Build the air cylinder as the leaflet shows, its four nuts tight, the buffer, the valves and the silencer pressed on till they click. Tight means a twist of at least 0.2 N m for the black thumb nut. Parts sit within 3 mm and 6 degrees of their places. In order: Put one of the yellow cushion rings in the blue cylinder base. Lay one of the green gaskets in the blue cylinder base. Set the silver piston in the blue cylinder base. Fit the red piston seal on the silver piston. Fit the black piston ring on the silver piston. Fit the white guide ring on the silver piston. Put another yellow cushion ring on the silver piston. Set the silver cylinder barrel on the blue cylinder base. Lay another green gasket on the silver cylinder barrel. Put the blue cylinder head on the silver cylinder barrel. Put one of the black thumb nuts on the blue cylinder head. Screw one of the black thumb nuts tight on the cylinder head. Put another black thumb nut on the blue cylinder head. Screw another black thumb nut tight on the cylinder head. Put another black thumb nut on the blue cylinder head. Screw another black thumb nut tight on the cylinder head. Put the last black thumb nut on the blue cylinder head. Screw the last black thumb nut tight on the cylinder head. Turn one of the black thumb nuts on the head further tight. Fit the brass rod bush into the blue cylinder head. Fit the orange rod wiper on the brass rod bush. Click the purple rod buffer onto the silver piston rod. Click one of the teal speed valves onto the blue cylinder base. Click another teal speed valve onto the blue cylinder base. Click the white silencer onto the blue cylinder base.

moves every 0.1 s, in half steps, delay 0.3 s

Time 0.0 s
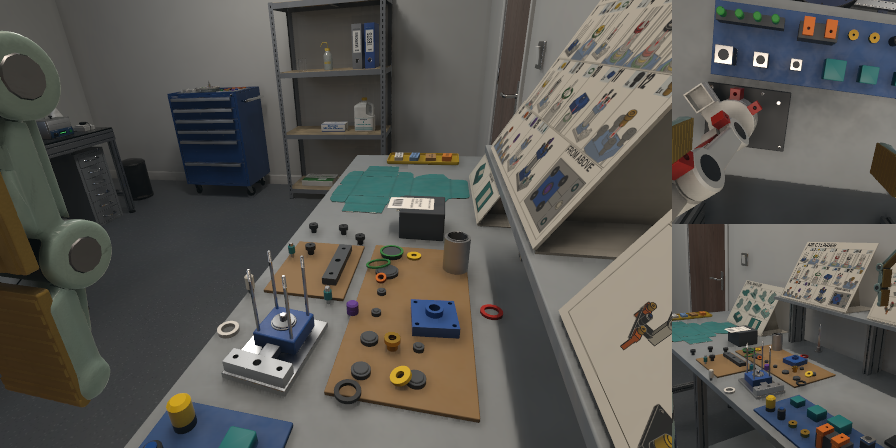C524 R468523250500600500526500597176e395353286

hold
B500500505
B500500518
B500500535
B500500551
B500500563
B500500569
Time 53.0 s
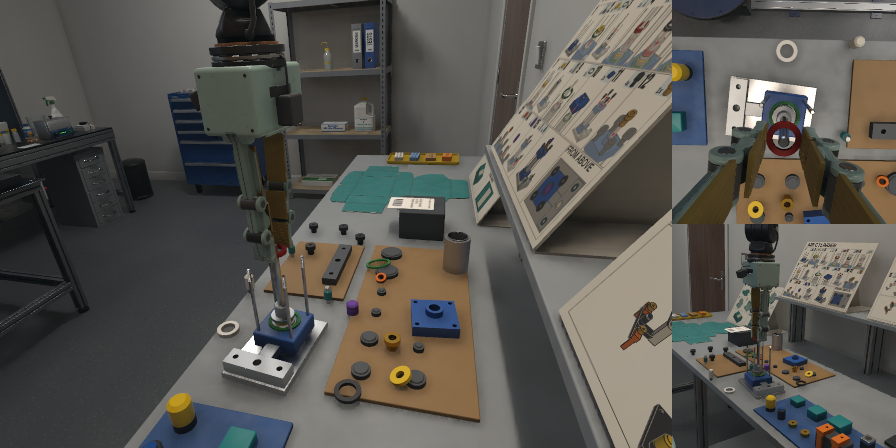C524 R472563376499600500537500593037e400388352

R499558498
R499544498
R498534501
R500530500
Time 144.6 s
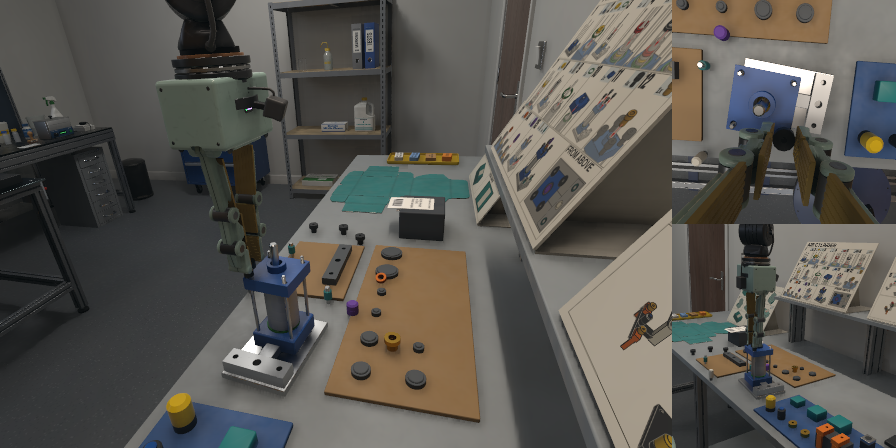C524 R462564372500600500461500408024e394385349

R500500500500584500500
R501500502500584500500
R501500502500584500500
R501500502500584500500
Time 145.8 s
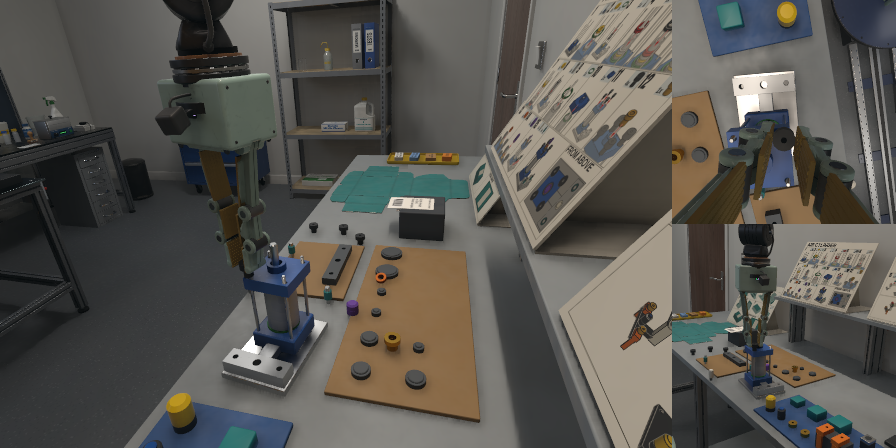C524 R462564372500600500422500563024e394385349

R502498499502584499500
R502498499502584499500
R503498501500584500500
R501498502500584500500
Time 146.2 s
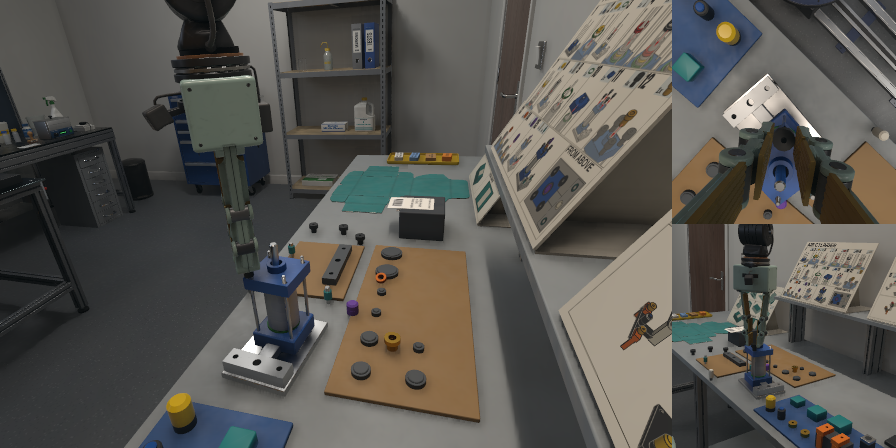C524 R462564372500600499465500594024e394385350

R500498500500584500500
R502498499502584499500
R502498499502584499500
R500498500500584500500
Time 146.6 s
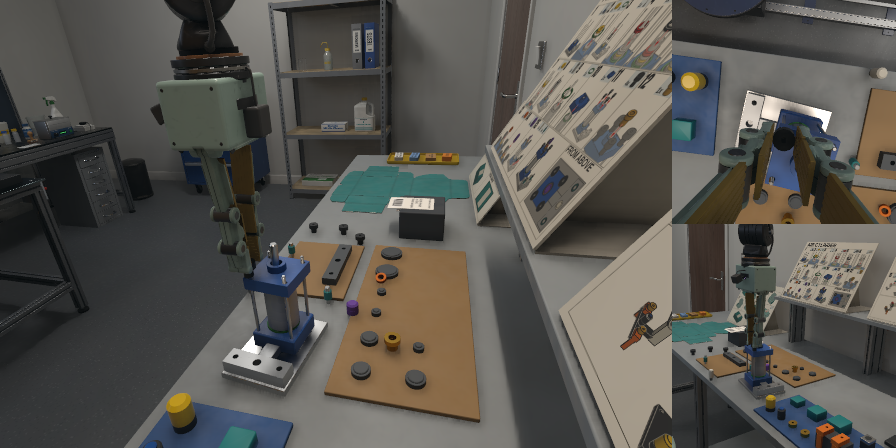C524 R462564372500600500526500597024e394385350

R500498500500584500500
R500498500500584500500
R500498500500584500500
R500498500500584500500
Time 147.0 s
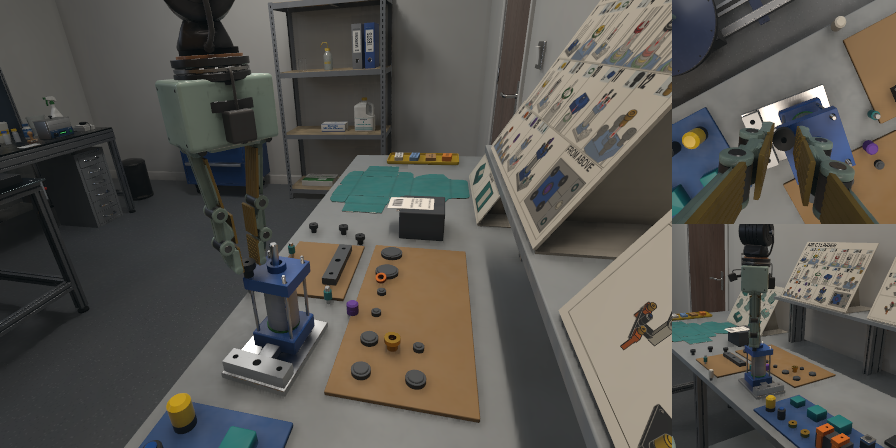C524 R462564372500600500581500558024e394385349

R500498500500584500500
R500498500502584499500
R500498500502584499500
R500498500500584500500
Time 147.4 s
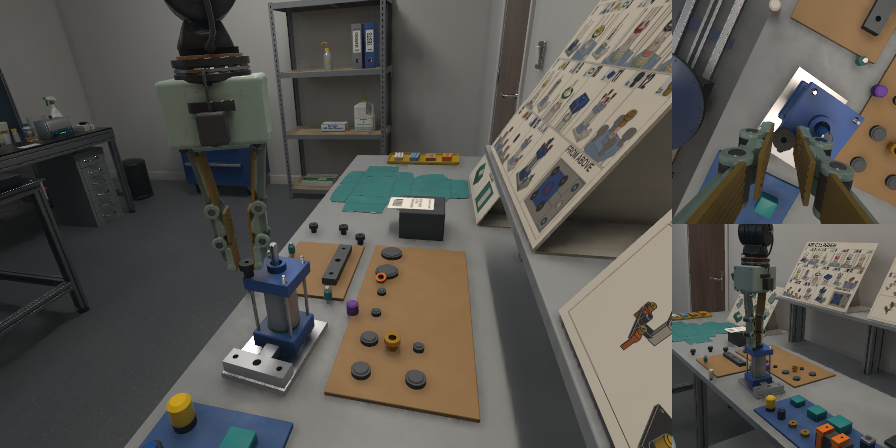C524 R462564372500600499600500501024e394385350

R500498500500584500500
R500498500500584500500
R500498500502566499500
R500498500500534500500
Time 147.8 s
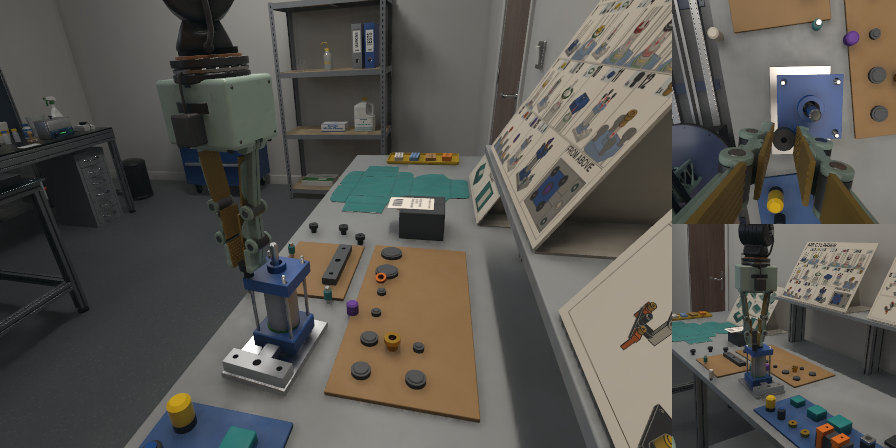C524 R462564372500600500582500443024e394385349

hold
hold
hold
R500498500502500499515
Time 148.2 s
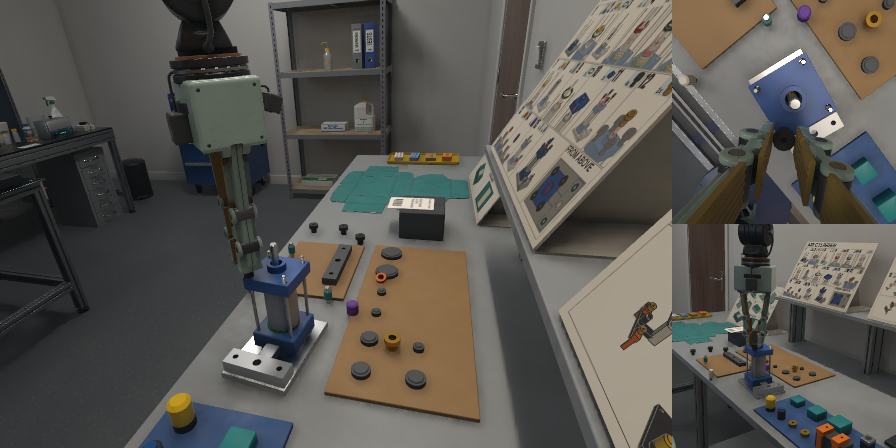C524 R462564372501600500549500413024e394385349

R500498500500500500507
hold
hold
hold
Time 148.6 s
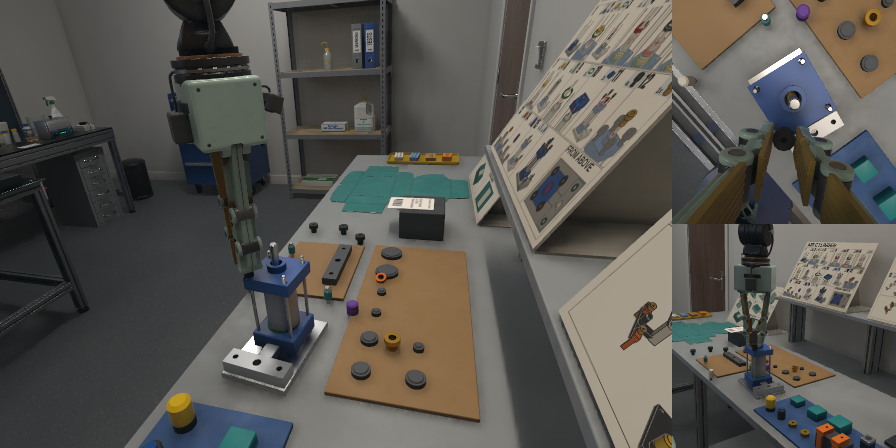C524 R462564372500600500548500413024e394385349

hold
R500500500500480500500
R500500500500448500500
R500500500500424500500
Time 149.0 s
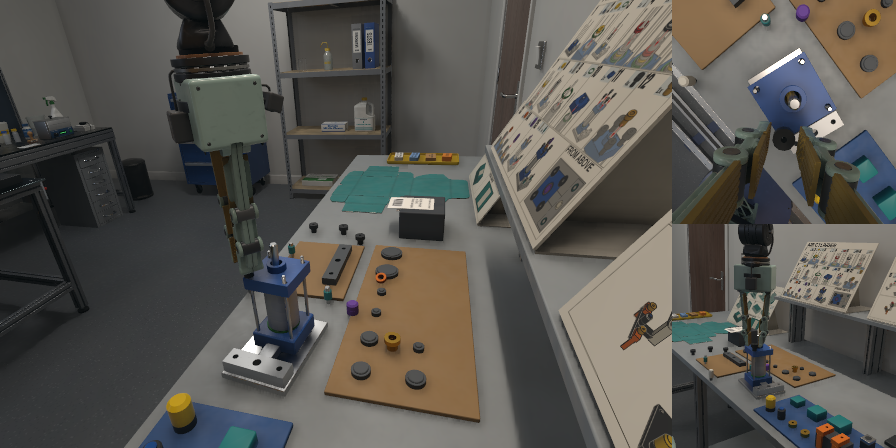C524 R462564372500600500548500413031e394385349

R500500500500416500500
R500500500500416500500
R500500500500416500500
R500500500500416500500
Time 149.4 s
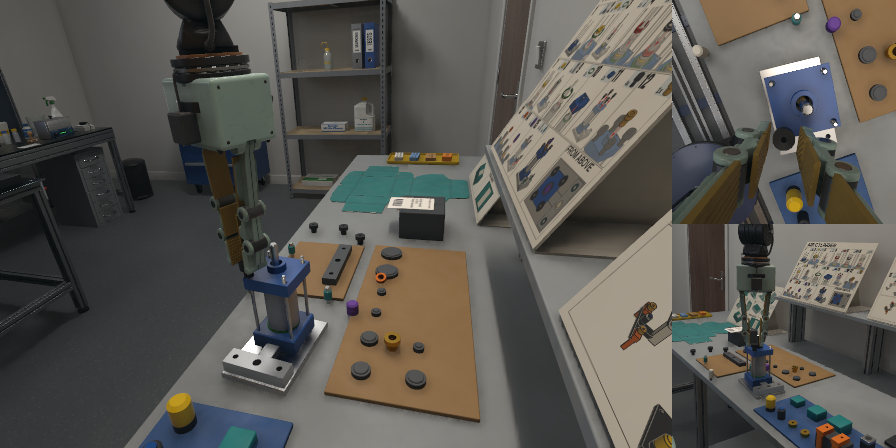C524 R462564372500600500578500438031e394385349

R500500500500416500500
R500500500500416500500
R500500500500416500500
R500500500500416500500
